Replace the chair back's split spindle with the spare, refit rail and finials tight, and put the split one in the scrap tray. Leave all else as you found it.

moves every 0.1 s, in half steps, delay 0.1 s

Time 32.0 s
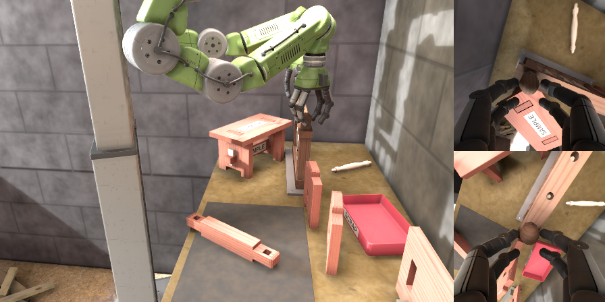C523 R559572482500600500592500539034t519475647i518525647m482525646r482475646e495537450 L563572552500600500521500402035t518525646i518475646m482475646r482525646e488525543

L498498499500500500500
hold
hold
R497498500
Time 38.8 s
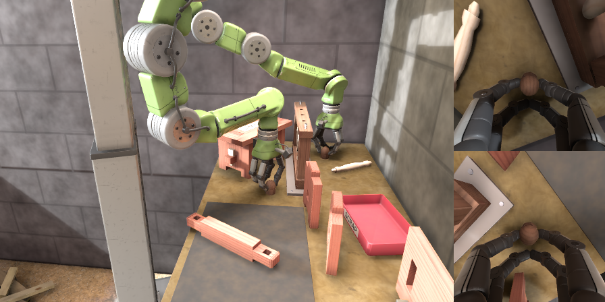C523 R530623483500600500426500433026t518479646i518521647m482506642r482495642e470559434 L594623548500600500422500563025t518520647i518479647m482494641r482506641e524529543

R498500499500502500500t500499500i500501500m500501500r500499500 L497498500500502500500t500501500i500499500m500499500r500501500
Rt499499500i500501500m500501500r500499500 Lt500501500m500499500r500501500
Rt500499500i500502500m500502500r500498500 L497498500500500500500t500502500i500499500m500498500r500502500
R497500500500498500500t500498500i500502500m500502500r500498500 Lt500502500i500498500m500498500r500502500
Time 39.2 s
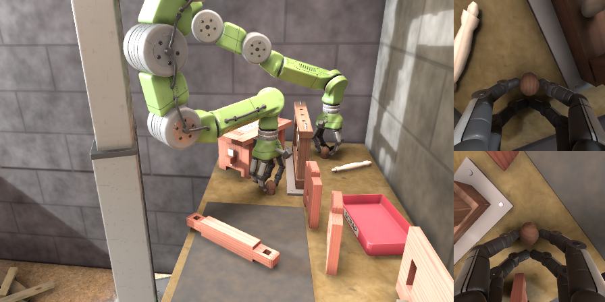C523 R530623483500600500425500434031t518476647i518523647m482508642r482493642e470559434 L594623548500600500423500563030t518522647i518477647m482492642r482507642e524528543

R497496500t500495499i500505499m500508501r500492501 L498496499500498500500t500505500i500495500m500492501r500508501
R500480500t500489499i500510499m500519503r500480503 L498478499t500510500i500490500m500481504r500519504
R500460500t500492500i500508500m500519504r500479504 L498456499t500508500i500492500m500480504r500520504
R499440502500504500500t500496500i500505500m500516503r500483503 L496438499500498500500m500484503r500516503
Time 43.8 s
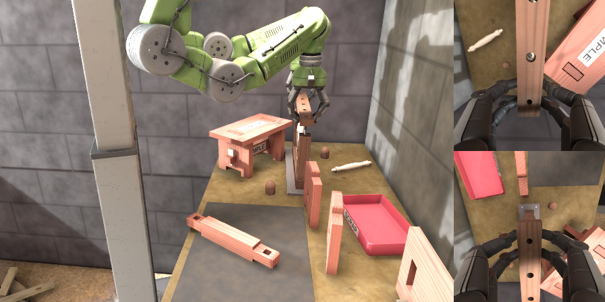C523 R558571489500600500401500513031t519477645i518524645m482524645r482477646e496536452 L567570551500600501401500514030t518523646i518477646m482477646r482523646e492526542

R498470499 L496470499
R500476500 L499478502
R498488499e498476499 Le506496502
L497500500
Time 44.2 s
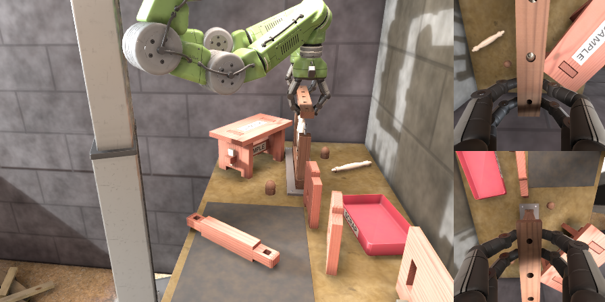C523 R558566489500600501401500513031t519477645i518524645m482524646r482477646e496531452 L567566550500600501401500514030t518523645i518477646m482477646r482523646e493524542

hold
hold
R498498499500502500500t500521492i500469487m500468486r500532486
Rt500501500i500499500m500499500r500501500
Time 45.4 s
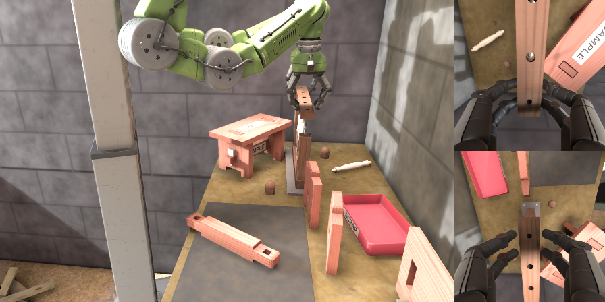C523 R558560490506600504401505514041t519471646i518528646m482529646r482472646e495529451 L567566551500600501401500514030t518523645i518477646m482477646r482523646e493524542

R507466572502500497500t500498500i500502500m500502500r500498500 L490498510497516500500
R511488593498500503500t500498501 L481498521497534500500
R514500602497498508500r500499500 L469500534497558500500
R514504602497500508500 L458498544500574500500e469504511
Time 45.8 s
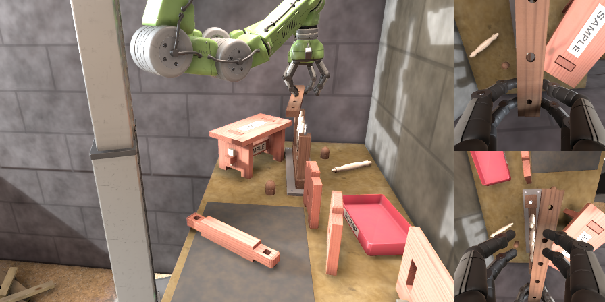C523 R561556507505600503401504514045t519469646i518530646m482530646r482470646e503525461 L563566554500600500407500536030t518523645i518477646m482477646r482523646e489524543

R511520593497500508500e545486563 L452498549500584500500e469514511
R506540576498500506500m500501500e533494551 L449498549499588502500e470512512
R503560548500500503500e516516528 L450496547499588502500
R500576520e504518508 L453498544499582502500e477510510
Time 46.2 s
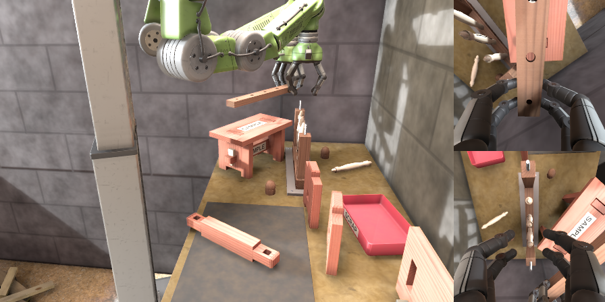C523 R563565524500600499401500514045t519469647i518530646m482531646r482470646e510523472 L553566566501600500451501587030t518523645i518477646m482477646r482523646e482525545

R498582503e492510494 L463498534500568500500e484516508
R498582496e492506491 L473498525502548501500e491512505
R500568497 L486496512500526503500
R500556497
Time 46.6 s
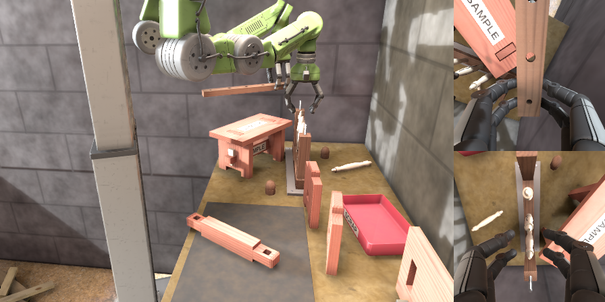C523 R563579524500600500401500514045t519469647i518530646m482531646r482470646e508526470 L548566571501600500479501598030t518523645i518477646m482477646r482523646e478528546

R500530497
R498510496500500500500
L498498499502500501500
L497498498
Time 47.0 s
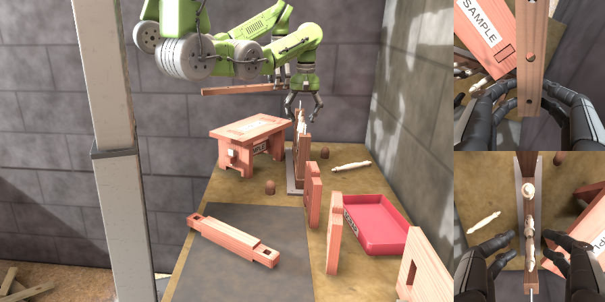C523 R563583524500600500401500514045t519469647i518530646m482531646r482470646e508528470 L548566571500600500479500598030t518523645i518477646m482477646r482523646e479528547

hold
hold
R500500497
R501500496
L498498496
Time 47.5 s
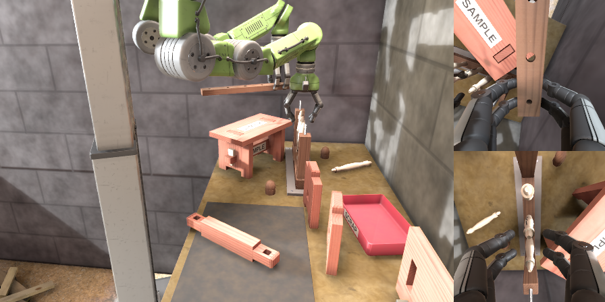C523 R563583524500600500401500514045t519469647i518530646m482531646r482470646e508528470 L548566571500600500479500598030t518523645i518477646m482477646r482523646e479528546

hold
hold
hold
R497508498t500505500i500496500m500496500r500505500e500494500
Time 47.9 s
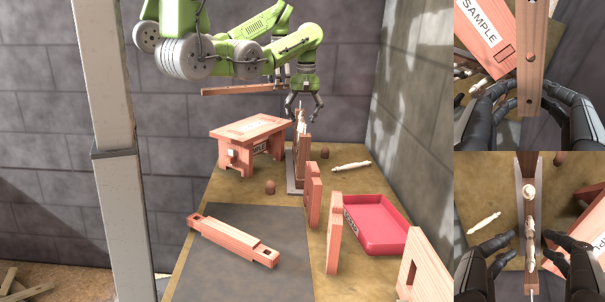C523 R563583524500600500401500514045t519469647i518530646m482531646r482470646e508528470 L548566571500600500479500598030t518523645i518477646m482477646r482523646e478528546

R497520498
R497526498t500505500m500496500
R497524498t500505500i500496500m500496500r500505500
R498514499t500505500i500496500m500496500r500504500
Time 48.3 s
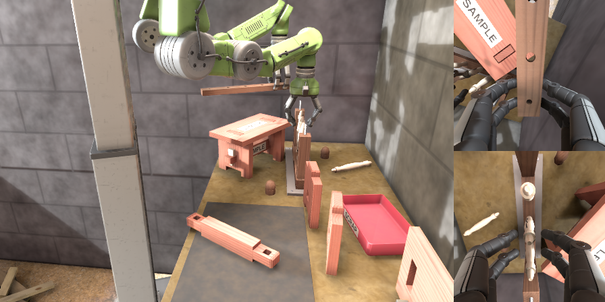C523 R563588524500600500401500514035t519475647i518526646m482527646r482475646e508529470 L548566571500600500479500598030t518523645i518477646m482477646r482523646e478528546

Rt500505500m500496500r500504500
R498498499t500505500i500496500m500496500r500504500
Rt500505500m500496500r500504500
Rt500505500i500496500m500496500r500504500
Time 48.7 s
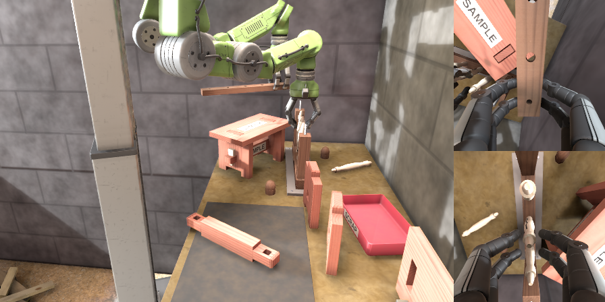C523 R563589524500600500401500514024t519482647i518522646m482522646r482479646e508529470 L548566571500600500479500598030t518523645i518477646m482477646r482523646e478528546

Rt500505500m500496500r500504500
Rt500505500i500496500m500496500r500504500
Rt500505500m500496500r500504500
Rt500503500i500496500m500496500r500504500
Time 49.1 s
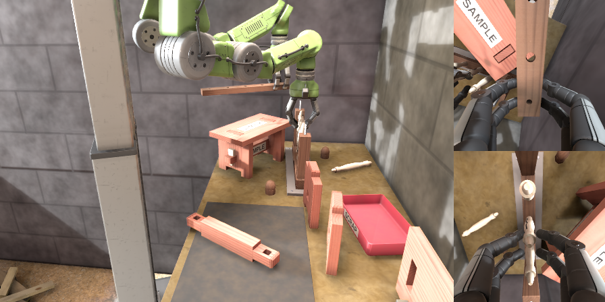C523 R563589524500600500401500514015t519487647i518518646m482518646r482484646e508529470 L548566571500600500479500598030t518523645i518477646m482477646r482523646e478528546

Rt500499500i500496501m500496501r500504501
Rm500496500r500504500
Ri500501500m500495500r500505500
Rm500494500r500506500
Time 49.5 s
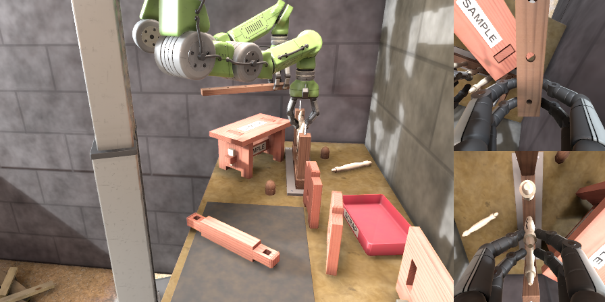C523 R563589524500600500401500514014t519486647i518516647m482513647r482488647e508529470 L548566571500600500479500598030t518523645i518477646m482477646r482523646e478528546

Rr500505500
Rm500495500r500505500
Rm500494500r500504500
Rt500508497i500489496m500489495r500511495
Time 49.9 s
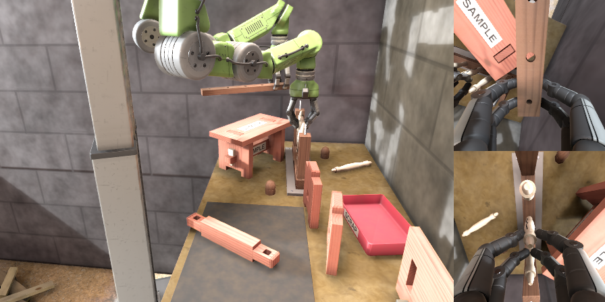C523 R563589524500600500401500514016t519486647i518518646m482508647r482493647e508529470 L548566571500600500479500598030t518523645i518477646m482477646r482523646e478528546

Rt500525487i500466482m500468479r500532478
Rt499500500i500500501m500497499r500502499
Rt500514493i500480491m500477487r500523487
Rt500528482i500461474m500459468r500541468
Rt500538471i500450457m500450450r500550449
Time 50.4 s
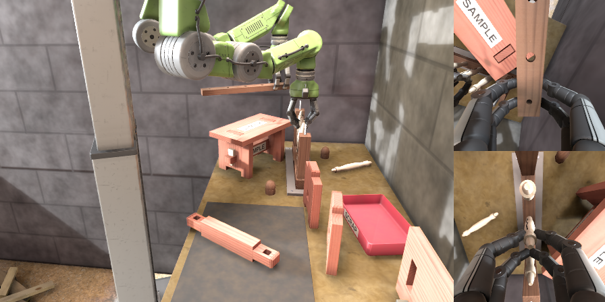C523 R563589524500600500401500514009t518489646i518514646m482505646r482495646e508529470 L548566571500600500479500598030t518523645i518477646m482477646r482523646e478528546

Rt500537472i500452459r500550450
Rt500536473m500451451
Rt500535474m500451452r500549451
hold
R498494499
R498492499
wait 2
R498488499
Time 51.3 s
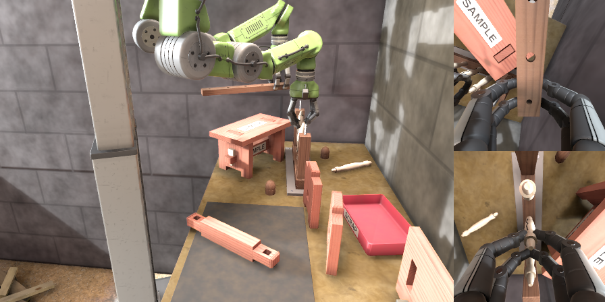C523 R563589524500600500401500514006t518491645i518513645m482505646r482496646e508529469 L548566571500600500479500598030t518523645i518477646m482477646r482523646e478528546

R498484499
R497480498
R497478498
R498472499 Lt500462479i500552463r500448462
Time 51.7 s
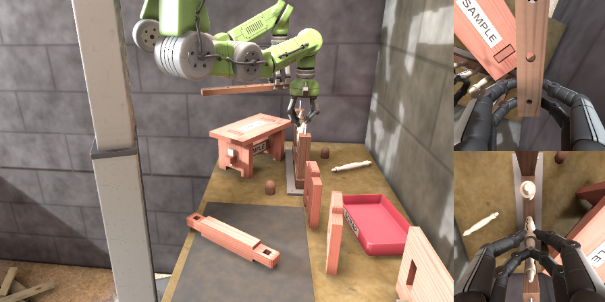C523 R563587524500600500401500514006t518491645i518513645m482505646r482496646e508528469 L548566571500600500479500598030t518523645i518477646m482477646r482523646e478528546

R498466499
R498448499
R502448491
R525458474494498501500
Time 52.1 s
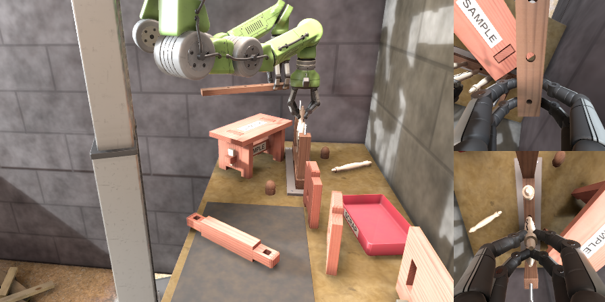C523 R563578524500600500401500514006t518491644i518513645m482505646r482496646e508524470 L548566571500600500479500598030t518523646i518477646m482477646r482523646e478528546

R547476450492496501500
R550492423490496500500
R542498404490496500500
R528502393487496500500
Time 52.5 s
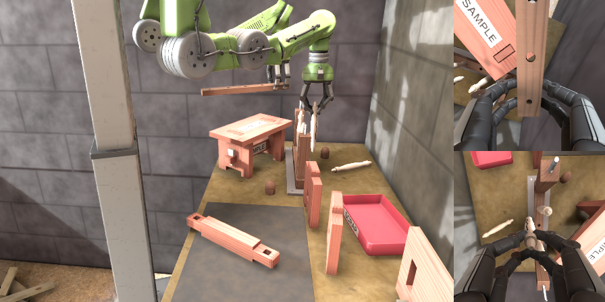C523 R573575510500600494401501511006t518491644i518513645m482505646r482496646e512521466 L548566571500600500479500598030t518523646i518477646m482477646r482523646e478528546

R522500390487494500500
R519498391487494500500e496510466
R519498391487494500500e497516468 Le506498502
R519500391487496500500
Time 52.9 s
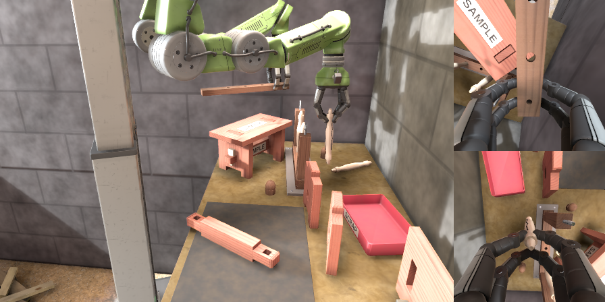C523 R578575487500599486400501507006t518491644i518513645m482505646r482496646e510523459 L548566571500600500479500598030t518523646i518477646m482477646r482523646e478528546

R521500392487496500500
R521504392487496500500
R523508393487494500500
R524512394487494500500
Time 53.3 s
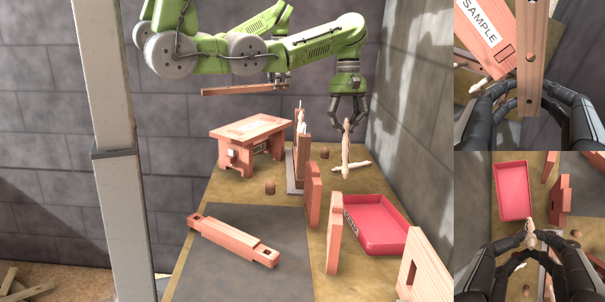C523 R583576465500598479400501504006t518491644i518513645m482505646r482496646e510523453 L548566571500600500479500598030t518523646i518477646m482477646r482523646e478528546

R526514396487494500500t500534475i500452458
R527518397487496500500
R530522397489496501500
R532526401489496501500
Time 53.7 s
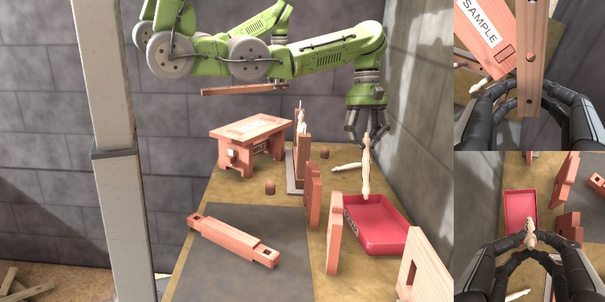C523 R589579443500596471400500500006t518491644i518513645m482505646r482496646e512524448 L548566571500600500479500598030t518523646i518477646m482477646r482523646e478528546

R531526408488496499500
R525524426491496498500
R518518448493496499500
R508508473
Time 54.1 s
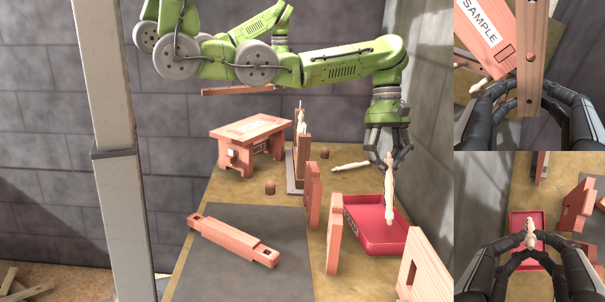C523 R594585427500594465400499497006t518491644i518513644m482505646r482496646e517526445 L548566570500600500479500598030t518523646i518477646m482477646r482523646e478528546

hold
hold
hold
hold
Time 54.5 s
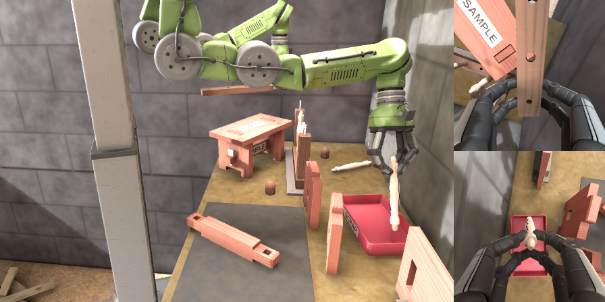C523 R595585426501593465400500497006t518491644i518513644m482505646r482496646e517527445 L548566571500600500479500598030t518523646i518477646m482477646r482523646e478528546

hold
R498500499
R499502502
hold
hold
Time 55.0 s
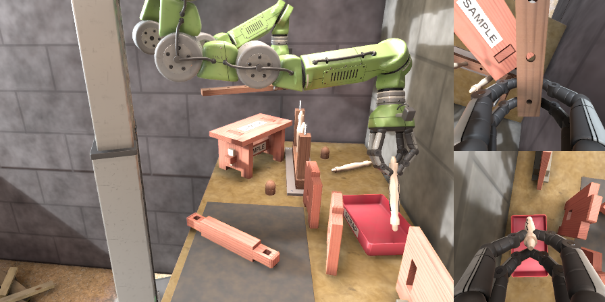C523 R595585426501593465400500497006t518491644i518513644m482505646r482496646e517527445 L548566570500600500479500598030t518523646i518477646m482477646r482523646e478528546

hold
R499516502t500533478i499454462m500453455r500547455e504496501
R500532503t500528483i499459470m500457464r500543464
R500540503500502500500t500522488i499465478m500463473r500537473
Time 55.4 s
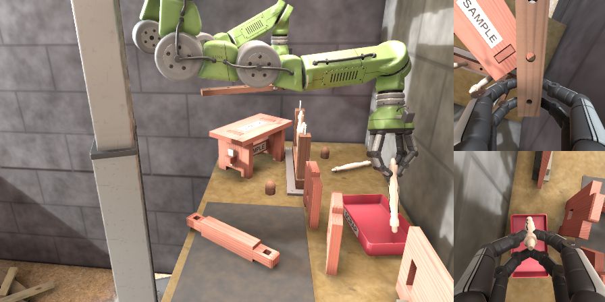C523 R595589427500593464400499497006t518491645i518513645m482505646r482496646e518527445 L548566570500600500479500598030t518523646i518477646m482477646r482523646e478527546

R502536501t500517492i499473485m500470481r500530481
R499534502t500514494i499476488m500474485r500526485
R499532504t500513495i499479490m500476487r500524487
R497532520502500497500t500512495i499481491m500478488r500522488
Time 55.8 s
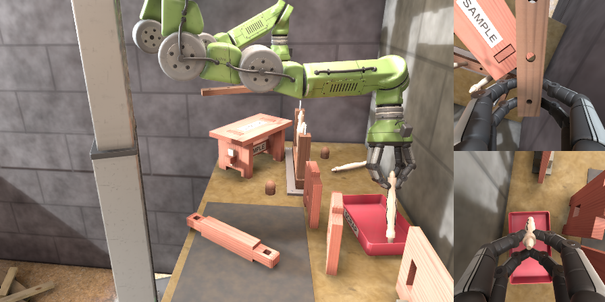C523 R596596427500593464400499498008t518489646i518512645m482505646r482495646e519530445 L548566570500600500479500598030t518523646i518477646m482477646r482523646e478528546

R496530540506500499500t500512495i499483492m500479489r500521488
R495532552507500501500t500511495i499485493m500480490r500520489
R495536552508500499500i499486493m500481490
R496542548508500499500i499486494m500482490r500519490
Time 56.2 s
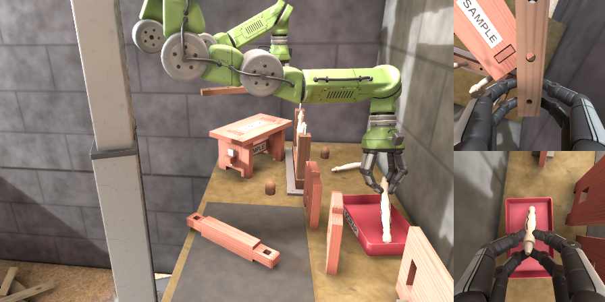C523 R595603437500595468400500498007t518489646i518512644m482506647r482495647e519533447 L548566571500600500479500598030t518523646i518477646m482477646r482523646e478528546

R497546543508500499500i499487494r500518490
R498550539508500499500i499488495m500482491r500518491
R497552533508498499500t500510496i499488495
R496554528508498499500t500505498i500493498
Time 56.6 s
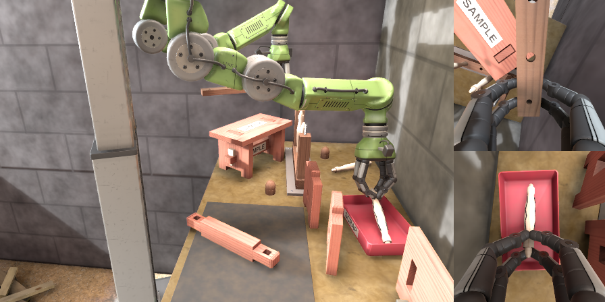C523 R595614445500596473400500498000t519494644i518507642m482505646r482494647e520536449 L548566570500600500479500598030t518523646i518477646m482477646r482523646e478527546

R497552520510500500500t500503499i500497500m500486494r500515493
R496546515510500500500t500503499i500498501m500489494
R498536509510500500500i500495499m500487493r500517491
R498522503t499504499i500492497m500484491r500517491
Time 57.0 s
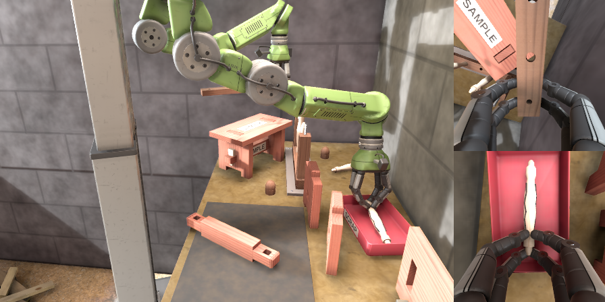C523 R595623449500597477400500497001t520494643i518511644m482506647r482494648e522539450 L548566571500600500479500598030t518523646i518477646m482477646r482523646e478528546

Ri500487494m500481489r500517490 L498498499
Rm500479489r500518490
R494504498i500487495m500480490
R498498499500500500500m500481490 Lm500553462
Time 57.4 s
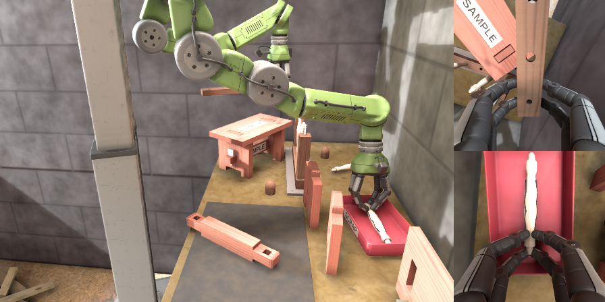C523 R595624449501597477400500497002t520494643i518511644m482506647r482494648e522539450 L548566571500600500479500598030t518523646i518477646m482477646r482523646e478527546

hold
Ri500485494m500480489
hold
Ri500487494m500481489
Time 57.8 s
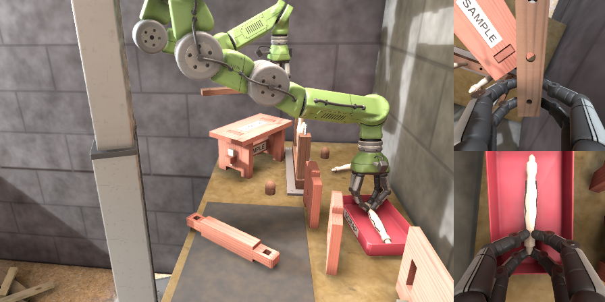C523 R596623449501597475400500497001t520494643i518511644m482505647r482494648e523539451 L548566571500600500479500598030t518523646i518477646m482477646r482523646e478527546

R498498499500500500500m500482490
hold
Ri500485492m500484490r500517490
Rm500486490r500515490
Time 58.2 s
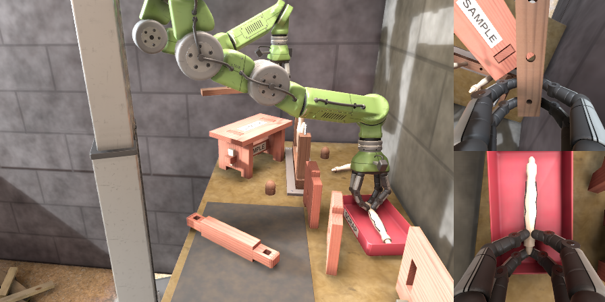C523 R596623449500596474400500497001t520494644i518511644m482505647r482494648e523538451 L548566571500600500479500598030t518523646i518477646m482477646r482523646e478527546

Rt499503500i500488495m500489494r500512494
R494504498508502499500t500501500i500496499m500498499r500502499
R492508497513502500500t500499500i500500501m500503501r500496501
Rt500498500i500501500m500504500r500496500
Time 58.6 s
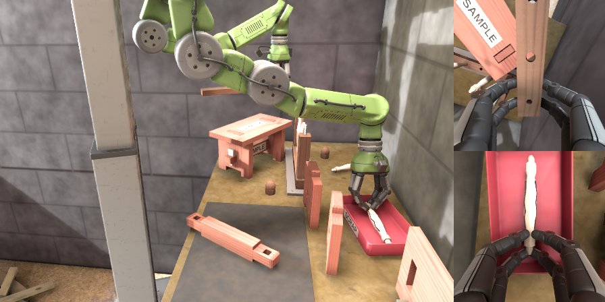C523 R595624449500597477400500498002t520493644i518511644m482508648r482492648e522539450 L548566571500600500479500598030t518523646i518477646m482477646r482523646e478527546

Rt500497500i500502500r500497500
R500500497503500500500t500497500i500503500m500501499r500498500
R498496499t500493501i500507501m500505499r500494499
R498478499t499485502i500514502m500516499r500482499
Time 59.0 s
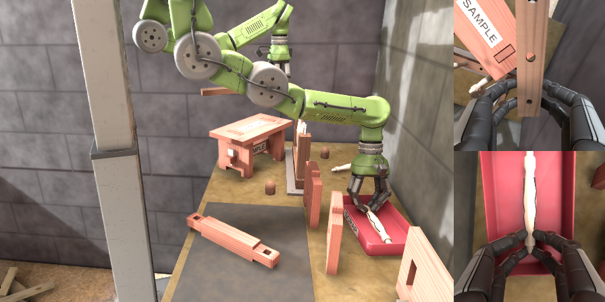C523 R595624449500598479400500498009t520489644i518514645m482511647r482489648e522539450 L548566571500600500479500598030t518523646i518477646m482477646r482523646e478527546

R498460503502496501500t499481503i500519502m500519500r500479499
R496450522502480504500t499483502i500517501m500517500r500482499
R494450546504460508500t499491501r500491500
R493466573506438512500i500503500r500497500
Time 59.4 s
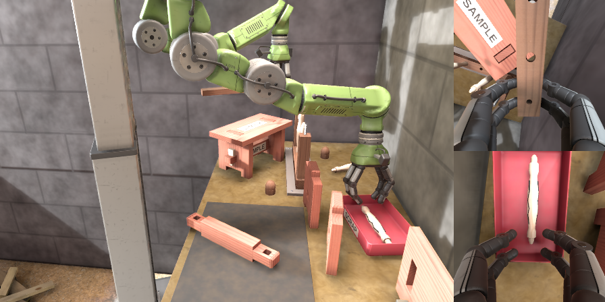C523 R594615453500598481401497484048t519469647i518533646m482530647r482469647e520536451 L548566570500600500479500598030t518523646i518477646m482477646r482523646e478527546

R493482593509420515500i500499500m500501500
R491494602509412515500i500497500
R492494601510412513500
R491496599511412511500
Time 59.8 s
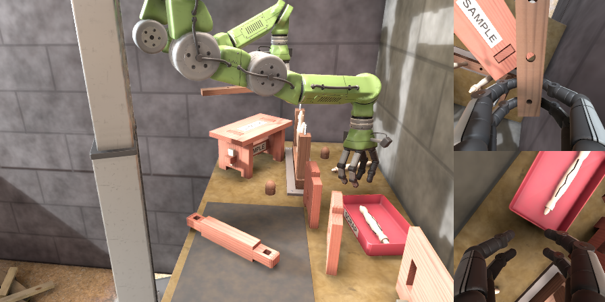C523 R593613476500599487434491426047t518469647i518531646m482531647r482468647e522533457 L548566571500600500479500598030t518523646i518477646m482477646r482523646e478527546

R491498599511412509500
R489502598511412509500
R486508599509412507500
R486514596511414506500
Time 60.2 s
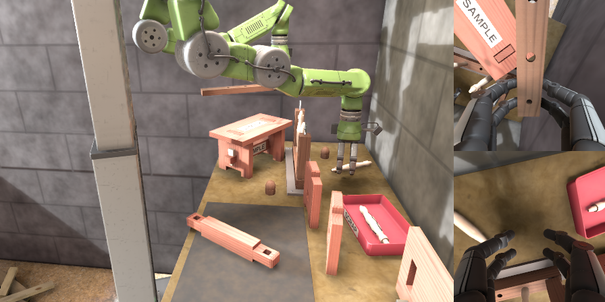C523 R591614495500600493483493402046t518469647i518531646m482531647r482468647e525530465 L548566571500600500479500598030t518523646i518477646m482477646r482523646e478527546

R487520591510418503500
R489518573510432500500
R491514551507450501500
R494508523504474501500
